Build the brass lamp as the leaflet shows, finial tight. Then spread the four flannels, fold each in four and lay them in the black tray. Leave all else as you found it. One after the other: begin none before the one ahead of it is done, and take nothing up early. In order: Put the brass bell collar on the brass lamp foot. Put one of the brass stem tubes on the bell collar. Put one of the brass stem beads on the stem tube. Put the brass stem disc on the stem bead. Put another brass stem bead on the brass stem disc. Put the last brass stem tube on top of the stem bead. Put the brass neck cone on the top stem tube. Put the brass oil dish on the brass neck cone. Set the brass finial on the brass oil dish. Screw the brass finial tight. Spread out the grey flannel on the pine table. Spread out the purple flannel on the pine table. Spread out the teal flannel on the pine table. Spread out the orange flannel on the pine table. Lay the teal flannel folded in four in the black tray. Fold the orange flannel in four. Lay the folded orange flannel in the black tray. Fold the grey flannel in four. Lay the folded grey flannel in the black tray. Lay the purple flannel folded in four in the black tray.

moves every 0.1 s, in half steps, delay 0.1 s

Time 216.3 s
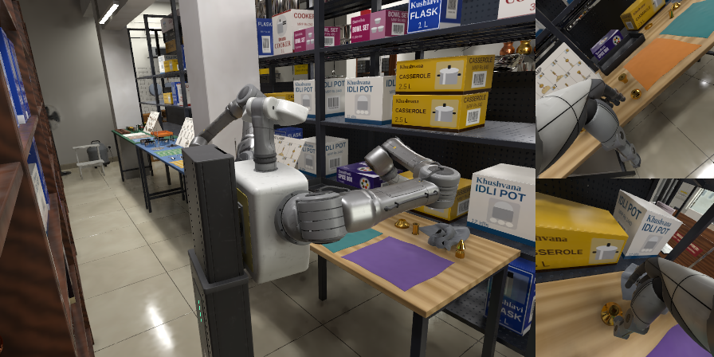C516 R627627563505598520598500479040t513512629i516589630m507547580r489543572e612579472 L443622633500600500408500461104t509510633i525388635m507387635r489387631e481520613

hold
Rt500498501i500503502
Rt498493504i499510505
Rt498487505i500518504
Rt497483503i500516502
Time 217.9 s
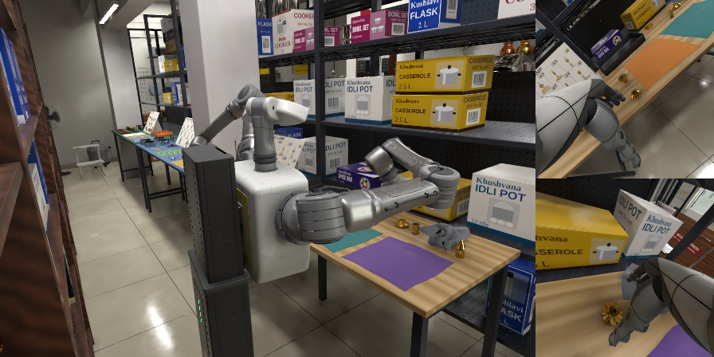C516 R627628563505598520598500479073t509490633i516612634m507547580r489543572e612579472 L443621633500600500408500461104t509510633i525388635m507387635r489387631e481520612

Re497496503 L499480496e501484502
R499500496e497494503 L499476496e501480502
Re497492503 L499472498e501474502
Re497488503 L499468498e500470500
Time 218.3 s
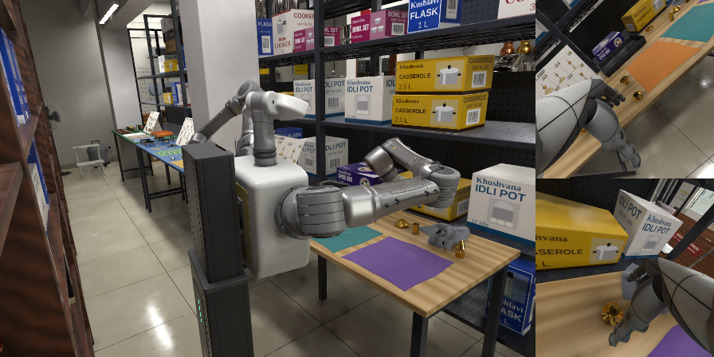C516 R627628563505598520598500479073t509490633i516612634m507547580r489543572e612578472 L443616633500600500408500461104t509510633i525388635m507387635r489387631e481515613

Re497486503 L499466498e500468500
Re495488504 L499462496e501466502
Re495484504 L499458496e501460502
Re495482504 L499458496e500458500
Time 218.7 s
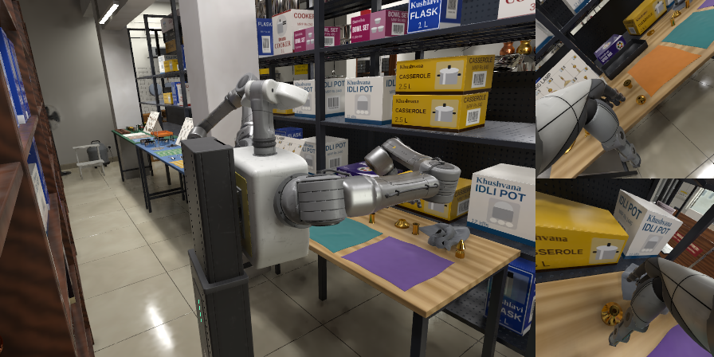C516 R627627563505598520598500479073t509490633i516612634m507547580r489543572e612574472 L443608633500600500408500461104t509510633i525388635m507387635r489387631e481507613

Re495484504 L499456498e502460499
Re495486504 L499454498e504460500
Re493484505 L499454496e503460501
Re493482505 L499456496e500460500
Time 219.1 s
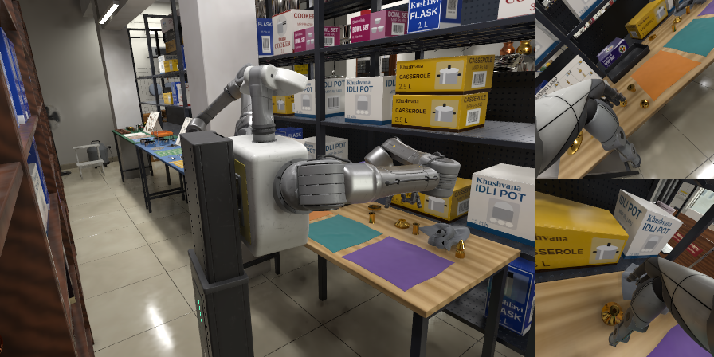C516 R627628563505598520598500479073t509490633i516612634m507547580r489543572e611570472 L443599633500600500408500461104t509510633i525388635m507387635r489387631e481497612

Re493484505 L497458497e500462500
Re493484505 L497460499e501462502
Re491484506 L499462498e499462503
Re491484506 L499466496e499464503
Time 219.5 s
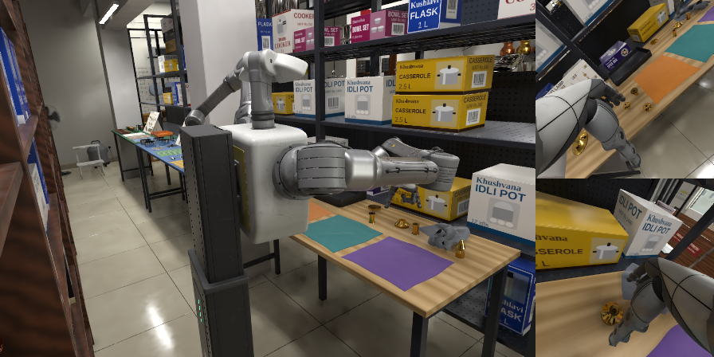C516 R627628563505598520598500479073t509490633i516612634m507547580r489543572e610566472 L443590633500600500408500461104t509510633i525388635m507387635r489387631e481489612

Re493488505 L499470496e500470500
R499496496e493490505 L499472498e502476499
Re495492504 L501476497e503480501
L499482496e503484501
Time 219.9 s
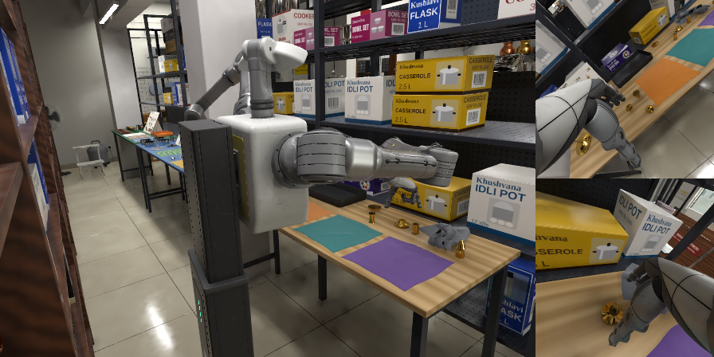C516 R627627563505598520598500479073t509490633i516612634m507547580r489543572e609564472 L443585633500600500408500461104t509510633i525388635m507387635r489387631e481483613

L499488496e500490500
L499492498
hold
hold
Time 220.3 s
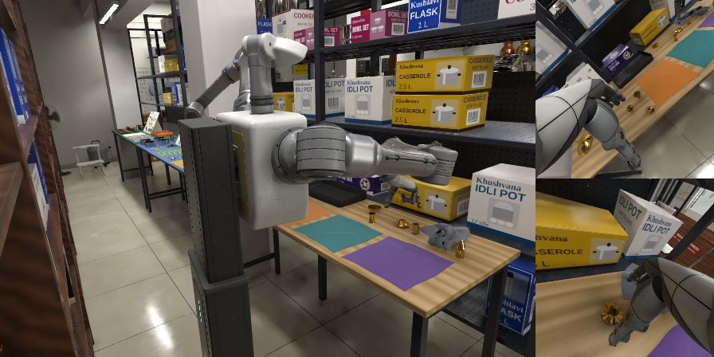C516 R627628563505598520598500479073t509490633i516612634m507547580r489543572e609563472 L443583633500600500408500461104t509510633i525388635m507387635r489387631e481481613

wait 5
R500498496
R502498493 B500501501
R501498491 B500502501
R501496491500502500500 B500502501
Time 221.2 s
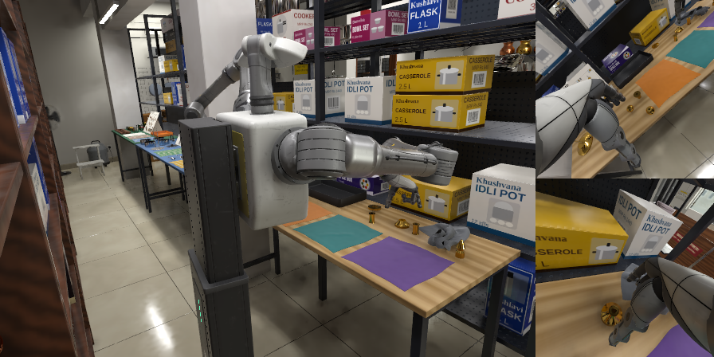C516 R627628563505598521598500479073t509490633i516612634m507547580r489543572e609563472 L443583633500600500408500461104t509510633i525388635m507387635r489387631e480481613

R502496488 B501503502
R505496485 B501503503
R507498484 B500504503
R506498483500502500500 B500504503
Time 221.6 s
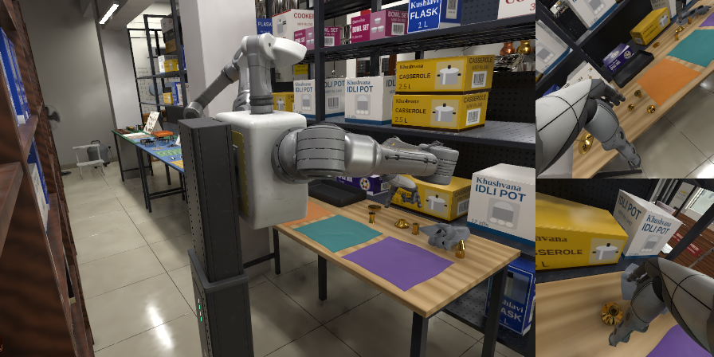C516 R627627563505598520598500479073t509490633i516612634m507547580r489543572e610563472 L441583634500600500408500460104t509510633i525388635m507387635r489387631e479481614

R503498481 B501505503
R505498479 B501505504
R508498477500502500500 B501506504
R508498477 B501507504
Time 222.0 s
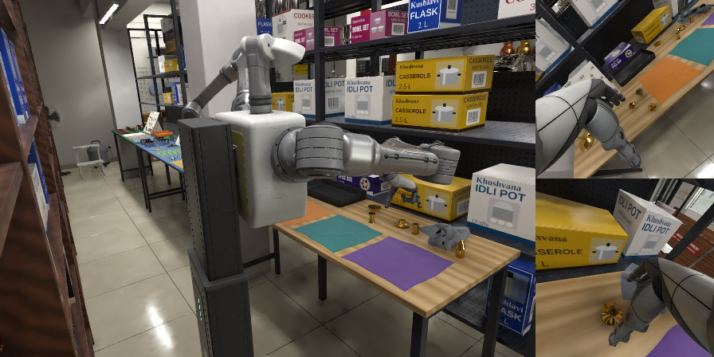C516 R627627563505598520598500479073t509490633i516612634m507547580r489543572e611563472 L439583636500600500409500459104t509510633i525388635m507387635r489387631e477481616

R509498475500502500500 B501507505
R511498472 B501507506
R510496470500502500500 B501508506
R511498468500504500500 B501509506
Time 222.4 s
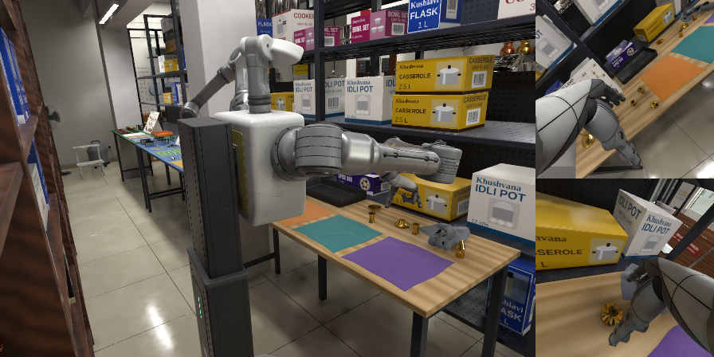C516 R627627563505598520598500479073t509490633i516612634m507547580r489543572e613562473 L436583638500600500409500458104t509510633i525388635m507387635r489387631e474481620

R511500468 B501509506
R512498465500502500500 B501509506
R511498463500502500500 L499498496 B501510507
R515498462500504500500 B501510507
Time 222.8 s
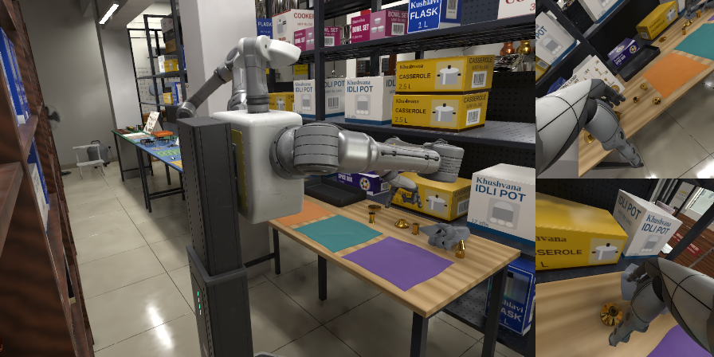C516 R627627563505598521598500479073t509490633i516612634m507547580r489543572e614562473 L431583641500600500410500456104t509510633i525388635m507387635r489387631e469481623

R513498463 B501510507
R514498460500504500500e509506468 B501511508
R515498457 B502512509
R515498457498504501500 B502512509
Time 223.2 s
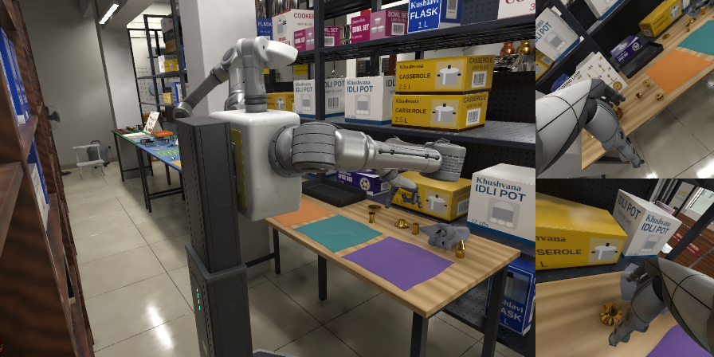C516 R627627562505598521598500479073t509490633i516612634m507547580r489543572e615562473 L426583644500600500411500454104t509510633i525388635m507387635r489387631e465482628

R517498457 B502512509
R517498455500504500500 B501513509
R518498452 B501513509
R517498450500504500500 B502514509
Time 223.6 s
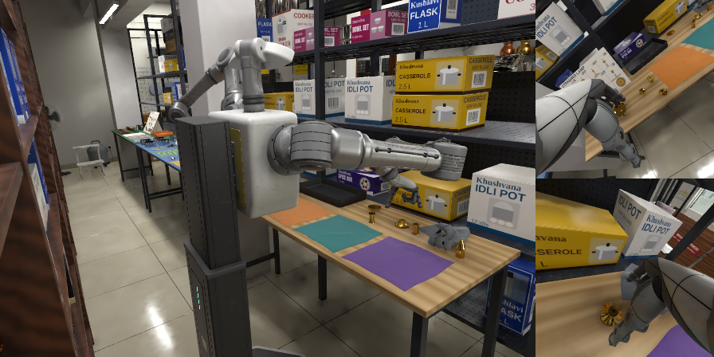C516 R627627563505598521598500479073t509490633i516612634m507547580r489543572e616561473 L420583648500600500412500452104t509510633i525388635m507387635r489387631e459482632

R519498450500504500500 B502514509
R520500451500504500500 B502514510
R519498450500504500500 B502514510
R520498447500504500500 B502515511
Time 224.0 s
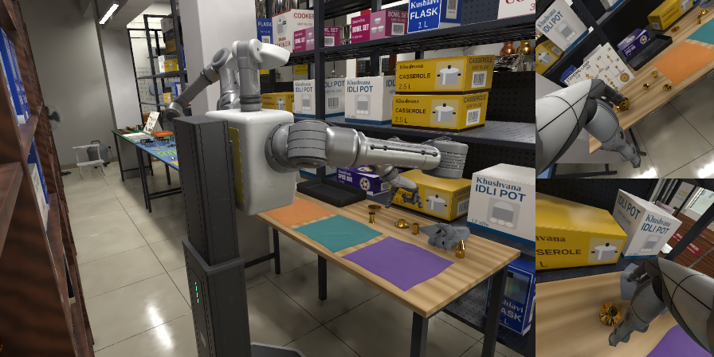C516 R627627562505598521598500479073t509490633i516612634m507547580r489543572e617560474 L413583652500600500414500449104t509510633i525388635m507387635r489387631e452482638

R520498447500504500500e504502455 B502515511
R519498445500506500500 B502515511
R523498444 B502516511
R521498444500504500500 B501516511
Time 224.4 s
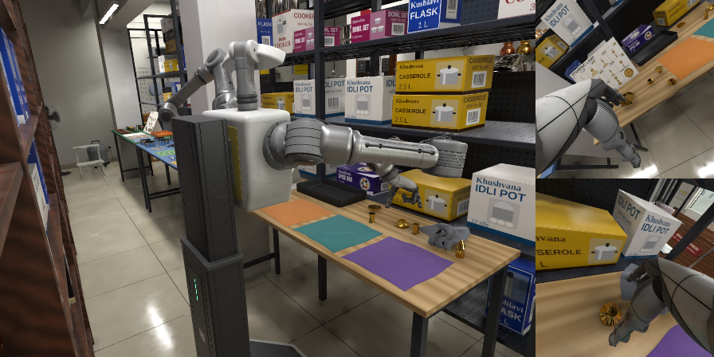C516 R627627562505598521598500479073t509490633i516612634m507547580r489543572e616559474 L405583656500600500416500446104t509510633i525388635m507387635r489387631e445482643

R521500444498506501500 B502516511
R520498443 B502516511
R522498442500504500500 B502517512
R524500441501506502500 B502517512
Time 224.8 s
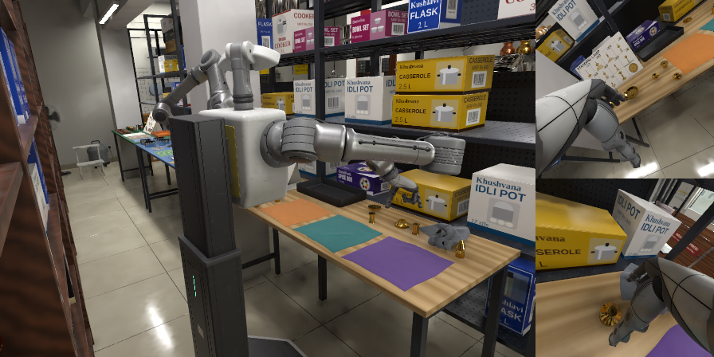C516 R627627562505598520598500479073t509490633i517612634m507547580r489543572e614556474 L397583660500600500418500443104t509510633i525388635m507387635r489387631e436482649

R521498440500506500500 B502517512
R521498440500504500500 B502517512
R523498439500504500500 B502517512
R523500439500504500500 B502517512
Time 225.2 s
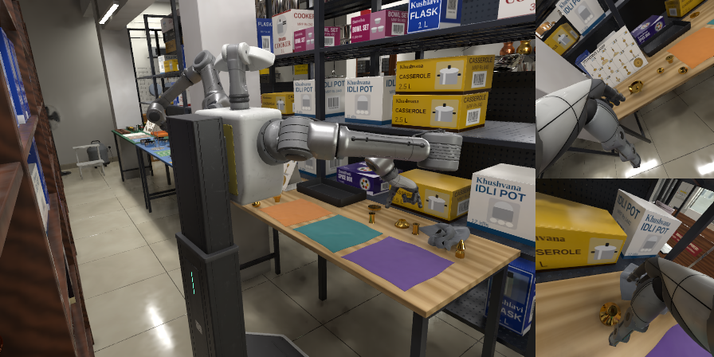C516 R627627562504598521598500479073t509490633i517612634m507547580r489543572e612554474 L388583664500600500420500440104t509510633i525388635m507387635r489387631e428482654

R524500441500506500500 B502517512
R524498441500506500500 B502517512
R523498439500504500500 B502517512
R523498437500504500500 B502517512
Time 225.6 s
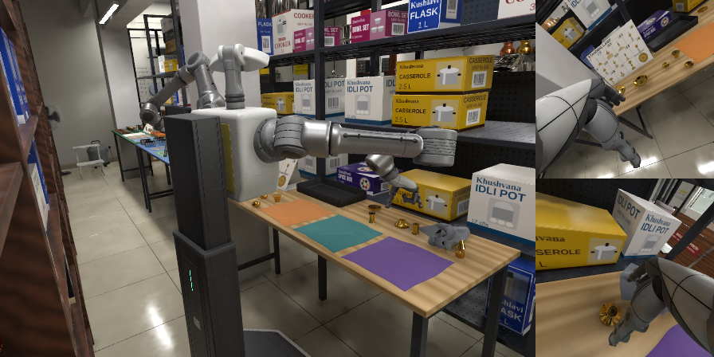C516 R627627562505598521598500479073t509490633i517612634m507547580r489543572e608550474 L378583668500600500422500437104t509510633i525388635m507387635r489387631e419482659

R523498439500506500500 B502517512
R523500439500506500500 B502518512
R523500439500504500500 B503518512
R523498439500504500500 B503517512
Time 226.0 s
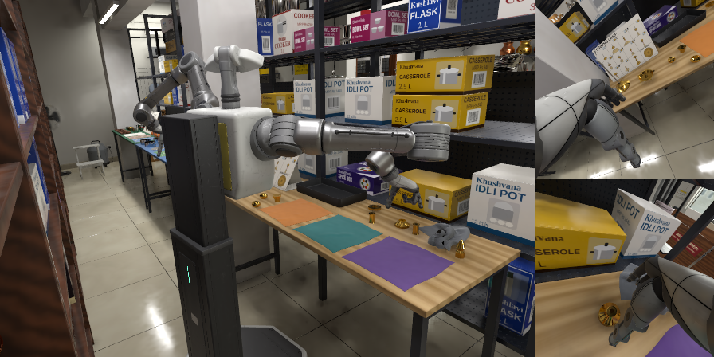C516 R627627562505598521598500479073t509490633i517612634m507547580r489543572e604547475 L369583671500600500424500435104t509510633i525388635m507387635r489387631e410482664

R523498439500506500500 B502517513
R523498439500506500500 B502517513
R521498438500506500500 B502517512
R521500440500504500500 B502517511
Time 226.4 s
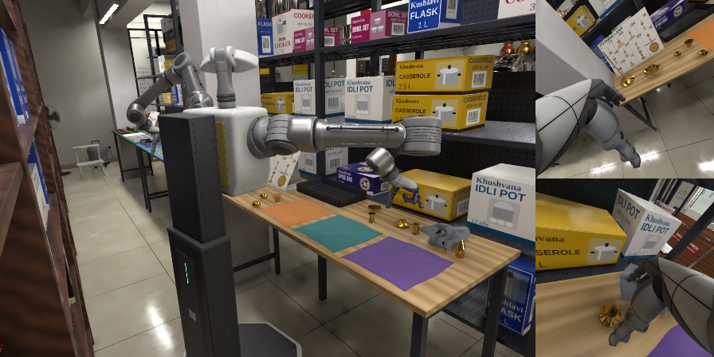C516 R627627562505598521598500479073t509490633i517612634m507547580r489543572e598543477 L360583674500600500427500432104t509510633i525388635m507387635r489387631e401482669

R524500441500504500500 B502517512
R524498441500506500500 B502517512
R522498442 B502517512
R520500443500504500500 B502517512
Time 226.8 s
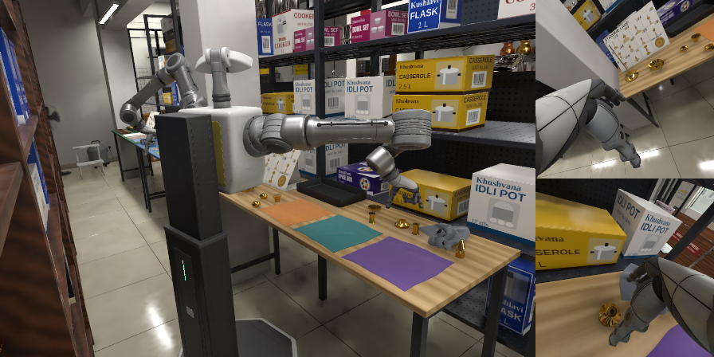C516 R627627562505598521598500479073t509490633i517612634m507547580r489543572e592538479 L350583676500600500429500429104t509510633i525388635m507387635r489387631e392482673

R521498444500506500500 B502516512
R521498444 B502516511
R523500444500504500500 B502516511
R521498444500506500500 B502515511
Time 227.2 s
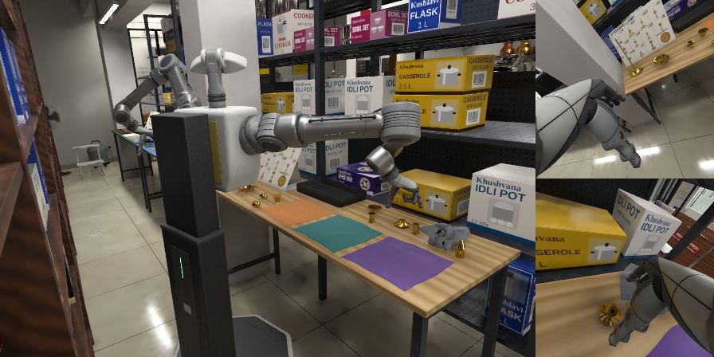C516 R627627562504598521598500479073t509490633i517612634m507547580r489543572e586534483 L341583679500600500432500427104t509510633i525388635m507387635r489387631e383482676

R520498447 B502515511
R520498447500504500500 B502515510
R519498450500504500500 B502515510
R519498450500504500500 B501514510
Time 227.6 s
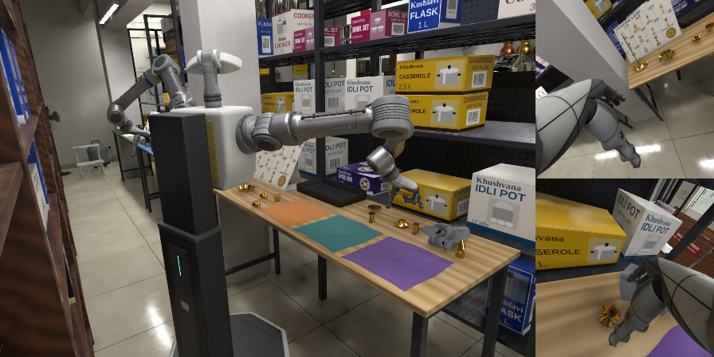C516 R627627561504598521598500479073t509490633i517612634m507547580r489543572e580530487 L333583680500600500434500424104t509510633i525388635m507387635r489387631e374482680

R519498450500504500500 B501514510
R517498450500504500500 B502514510
R518500452500504500500 B502514510
R517500457500504500500 B502513509
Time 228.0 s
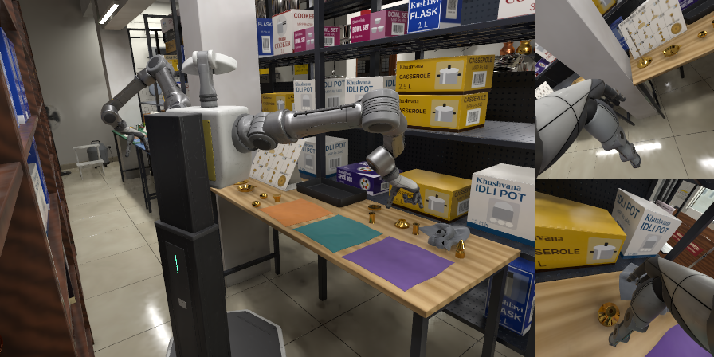C516 R627627561504598521598500479073t509490633i517612634m507547580r489543572e575526491 L324583681500600500437500422104t509510633i525388635m507387635r489387631e366482682

R515500457500504500500 B502512509
R517498457499504498500 B501512509
R515498457500504500500 B501512508
R514498458500504500500 B501512508
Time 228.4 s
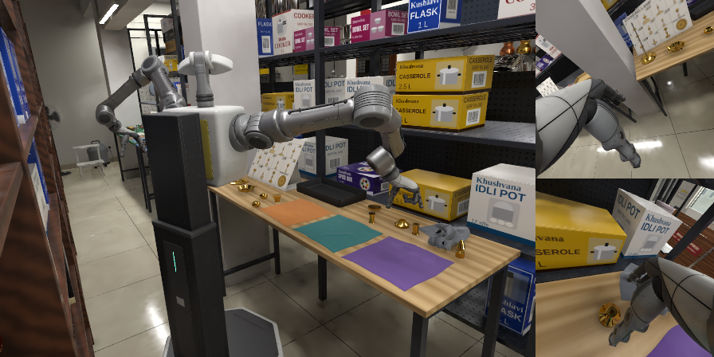C516 R628628562504598520598500479073t509490633i517612634m507547580r489543572e571523496 L318583682500600500439500421104t509510633i525388635m507387635r489387631e359482684

R515498462 B502511508
R514498464500502500500 B502511508
R514498464500504500500 B501510507
R514498464 B501510506
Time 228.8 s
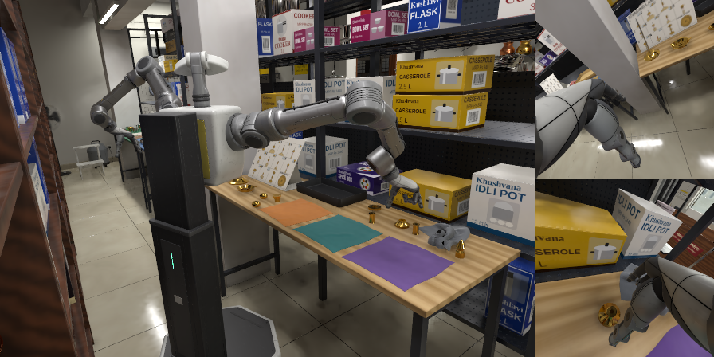C516 R628627562504598520598500479073t509490633i517612634m507547580r489543572e567521500 L311583683500600500441500419104t509510633i525388635m507387635r489387631e353482686

R512498465500502500500 B501509506
R511498468500502500500 B501509507
R510498470500504500500 B501508506
R509500473 B501508505
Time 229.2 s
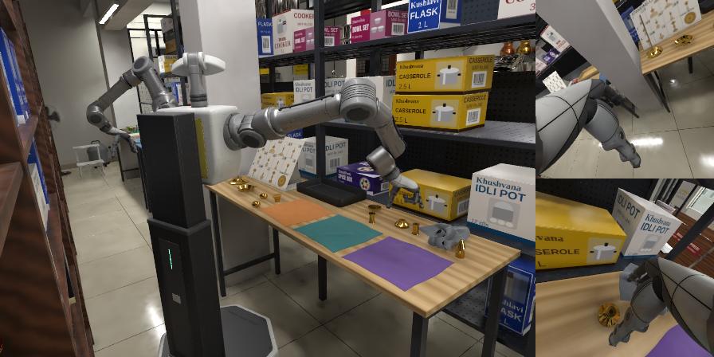C516 R628627561504598520598500479073t509490633i517612634m507547580r489543572e564519504 L306583683500600500443500418104t509510633i525388635m507387635r489387631e348482687

R509500475 B501508505
R509498475500502500500 B501507505
R508496477 B501506505
R507498480 B501506504
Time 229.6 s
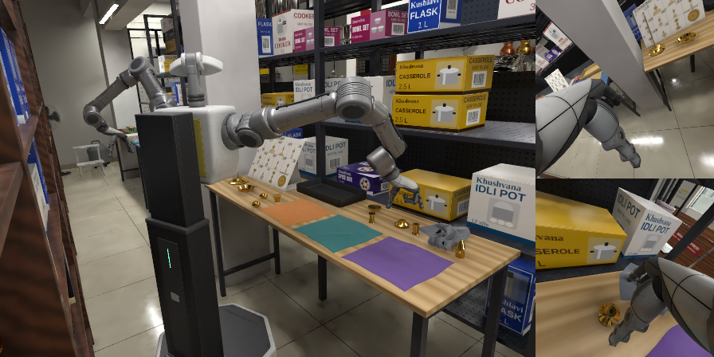C516 R628627561504598520598500479073t509490633i517612634m507547580r489543572e562518507 L302583684500600500444500417104t509510633i525388635m507387635r489387631e344482688

R505500481499502498500 B501505504
R506498483 B500505503
R505498485 B500504503
R503498486502502499500 B500504503
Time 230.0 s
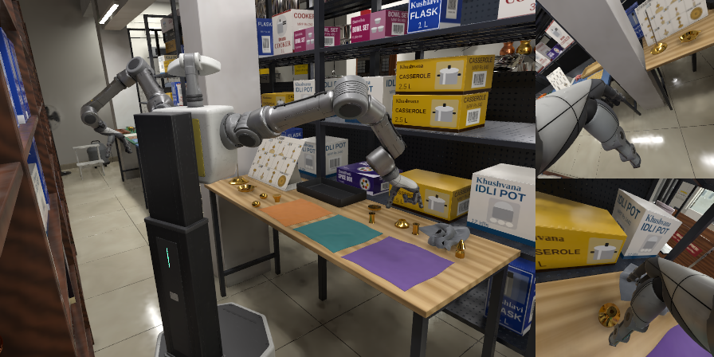C516 R628627561505598520598500479073t509490633i517612634m507547580r489543572e560518510 L299583684500600500445500417104t509510633i525388635m507387635r489387631e341482689

R502498488 B501503503
R503500490 B501503502
R503500492
R502500493
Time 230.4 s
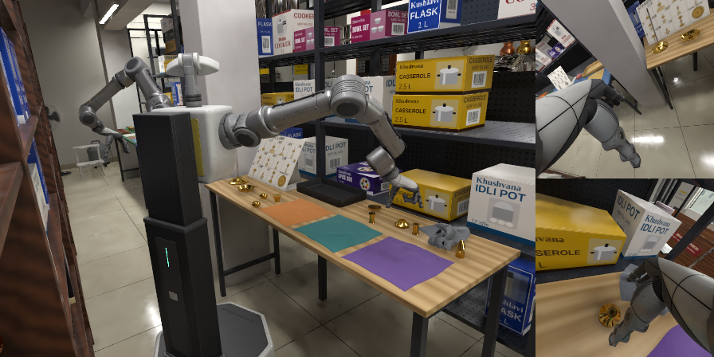C516 R628627562505598521598500479073t509490633i517612634m507547580r489543572e559517511 L297583684500600500445500416104t509510633i525388635m507387635r489387631e339481689

R500498494 B500501501
hold
hold
hold
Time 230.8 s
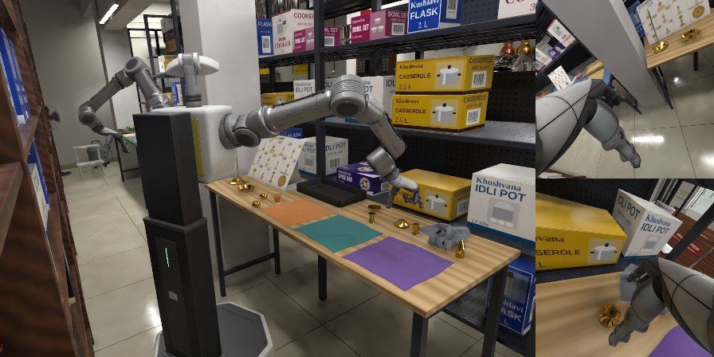C516 R628627562505598521598500479073t509490633i517612634m507547580r489543572e559517511 L297583684500600500445500416104t509510633i525388635m507387635r489387631e339482689

hold
hold
hold
hold
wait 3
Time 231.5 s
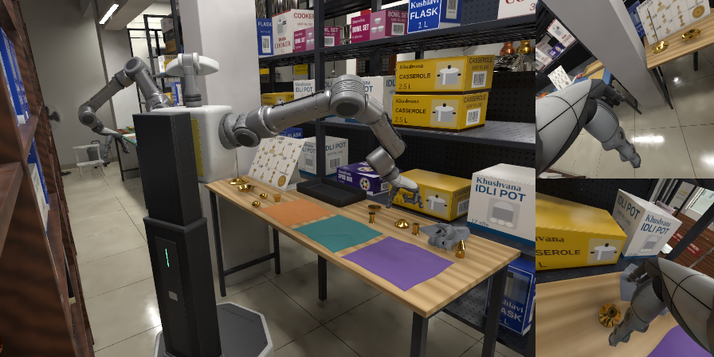C516 R628627562505598521598500479073t509490633i517612634m507547580r489543572e559517511 L297583684500600500445500416104t509510633i525388635m507387635r489387631e339482689

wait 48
R498508501t501506501i500494501
R496518501t502509501i500490501
R495528504t502511501i500488501
R495536504t502511500i500494500
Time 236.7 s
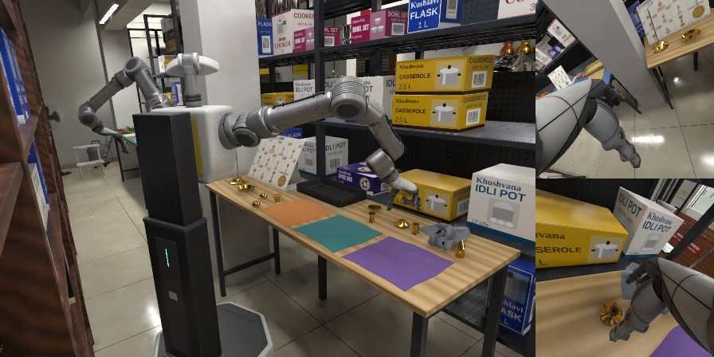C516 R627631562505598521598500479060t510499634i517602635m507547580r489543572e560520512 L297583684500600500445500416104t509510633i525388635m507387635r489387631e339482689

R495540504500502500500t501505500i500495500
R495540504t501504500i500496500
R495540504t500504500i500495500m500500499r500501499
R496538501t500501500i499499500m499500500r500501500
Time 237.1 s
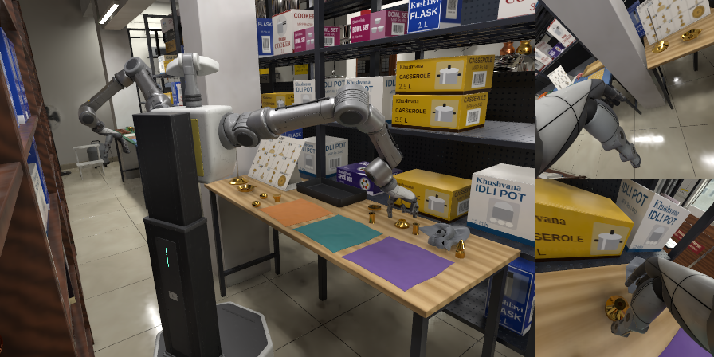C516 R627640564505598521598500478049t511506634i517596636m507547580r489543571e563526515 L297583684500600500445500416104t509510633i525388635m507387635r489387631e339482689

R497530499t500503500i500497500m499500500
R499520498t500499500i500501500m500500501
R498510501
Rt500499500i500501500
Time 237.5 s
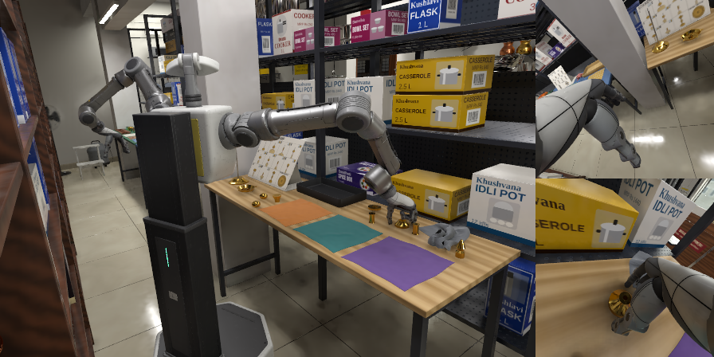C516 R626646564505598521598500478048t511507634i516595636m506547580r489544571e565530516 L297583684500600500445500416104t509510633i525388635m507387635r489387631e339482689

R499498498
hold
Rt500501500i500499500
Rt501504500i500495500
hold
Rt501504500i500495500
Rt501504500i500495500
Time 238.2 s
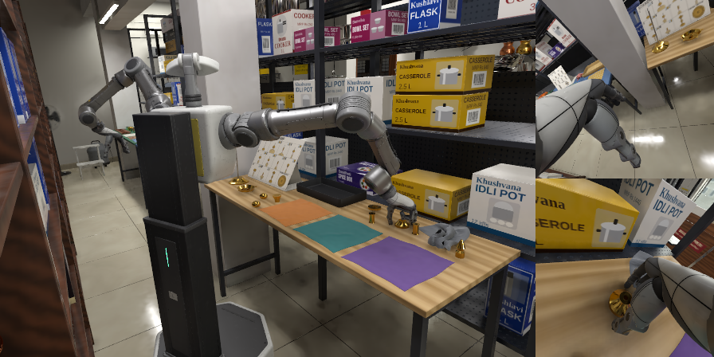C516 R627646564505598521598500478043t512510634i516591636m507547581r489544571e565530516 L297583684500600500445500416104t509510633i525388635m507387635r489387631e339482689

Ri500495500
Rt501503500i500495500
Rt501503500i500495500
Ri500495500
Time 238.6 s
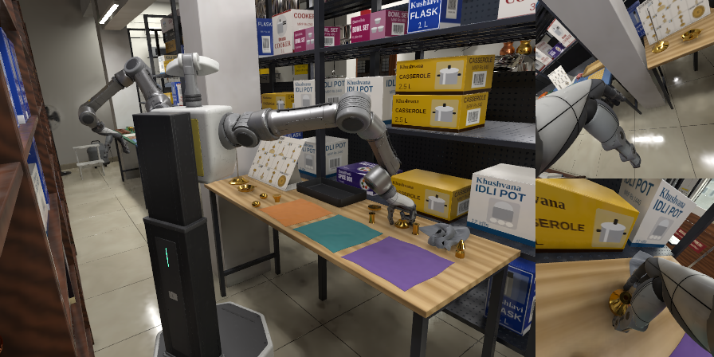C516 R627646564505598521598500478035t513514634i516585636m507547581r489544571e565530516 L297583684500600500445500416104t509510633i525388635m507387635r489387631e339482689

Rt500502500i499500500
R497498499t500502500i500501500
Rt500503500
Rt500503500
Rt501503500
Rt501503500
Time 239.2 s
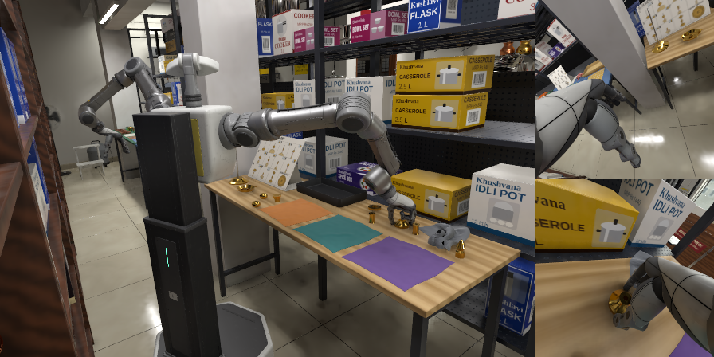C516 R626646564505598521598500478031t513519634i516585636m507547581r489544571e565530516 L297583684500600500445500416104t509510633i525388635m507387635r489387631e339482689

Rt501503500
Rt500502500i500496500m500500499r500500499
Rt500506499i500492499m500500497r500500497
Rt500506499m500500496
Rt500507499i500493499r500500497
Rt500507499i501493499m500500497r500500497
Rt500507499m500500497r500500497
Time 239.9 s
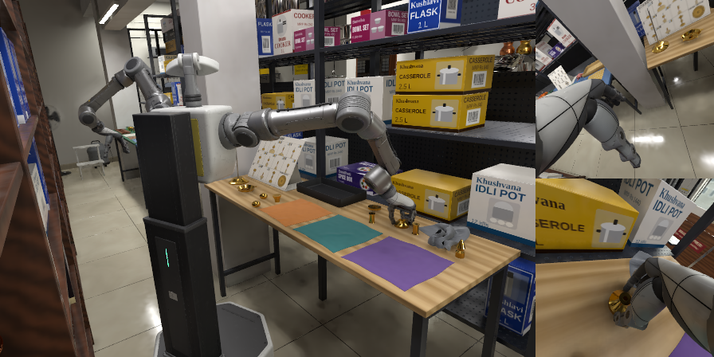C516 R626645564505598521598500478027t514521634i516581635m507547577r489544568e565529516 L297583684500600500445500416104t509510633i525388635m507387635r489387631e339481689

Rt500506500m500500497r500500497
Rt500506500m500500497r500501497
Rt500506500m500500497
Rt500506499m500501498
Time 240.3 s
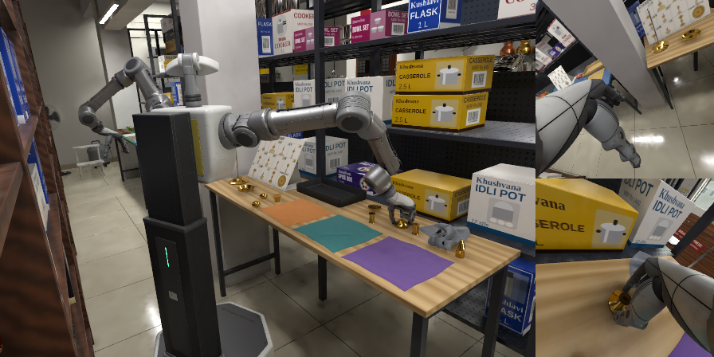C516 R626645564505598521598500478026t514522634i517581635m507547573r489545564e565529516 L296583684500600500445500416104t509510633i525388635m507387635r489387631e339482689

Rt499506499
Rt499506499
Rt499506499
Rt499506499
Rt499506499
Rt499506499
Rt499506499
Rt499506499
Rt499506499
Rt499506499
R503502503500502500500t499506499
R509502507500506500500t499506499
R515502511502510499500t499506499
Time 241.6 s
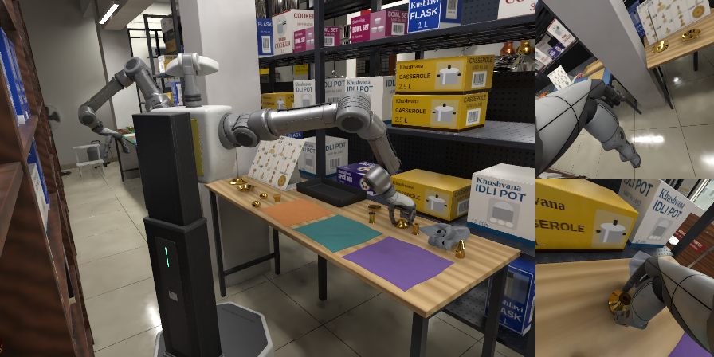C516 R627645564505598520597500477026t514521634i517580635m507548571r489545563e565530517 L296583684500600500445500416104t509510633i525388635m507387635r489387631e339481689

R519502516504514499500t499506499
R520502518504516499500t499507499
R522502517504514499500t499507499
R524504516502514499500t499507499i500497500
